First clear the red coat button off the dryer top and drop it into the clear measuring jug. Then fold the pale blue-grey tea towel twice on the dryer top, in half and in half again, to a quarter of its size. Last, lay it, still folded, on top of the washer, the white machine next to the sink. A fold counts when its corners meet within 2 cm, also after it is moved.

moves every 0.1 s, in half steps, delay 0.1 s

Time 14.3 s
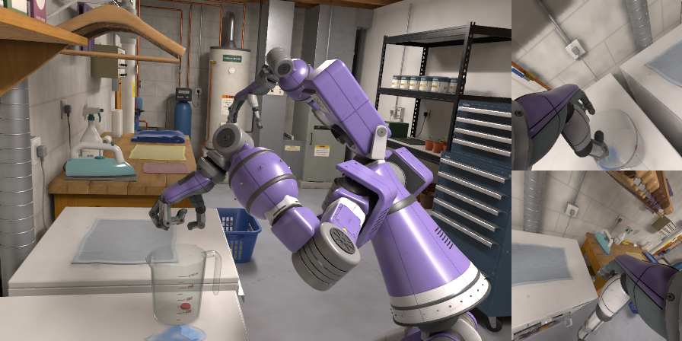C513 R494542593500600500417500556096t515488623i521606624m504606625r487607622e566529622 L466587464500600500598500522022t517479607i517428608m506457574r490460566e537581429

Lt502522517i501474516m498476542r498489539
Lt500528512i503473509m498445544r497453554
Lt499522504i505483502m499447529r496436541
Lt498512500m500460510r499451517
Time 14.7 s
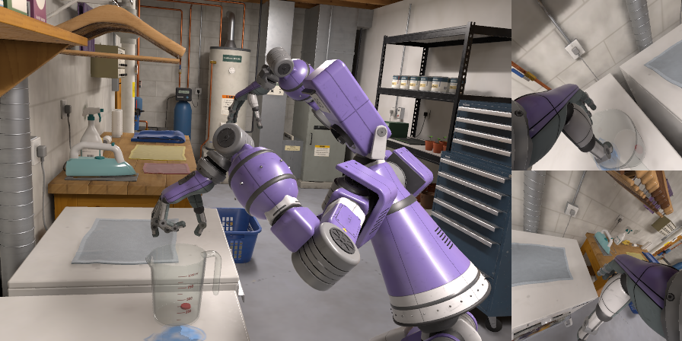C513 R494542593500600500417500556096t515488623i521606624m504606625r487607622e566529622 L466587464500600500598500522065t518499624i517402625m504436616r488450606e537581429

Lt498505499i502498500m500482501r501474501
Lt498503500r501488498
hold
hold
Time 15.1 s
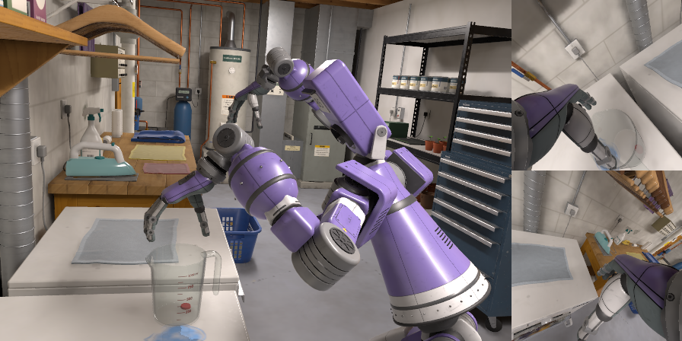C513 R494542593500600500417500556096t515488623i521606624m504606625r487607622e566529622 L466587464500600500598500522096t516511623i521394624m504395626r488397623e537581429

L492504528500506500500t500492501i500508501m500503499r500503500
L484510561500512500500t500486502i500513502m500509500r500510500
L477518593500518500500t500485502i500514501m500512500r500512500
L475522612500522500500t500490501i500512500m500512500r500511500
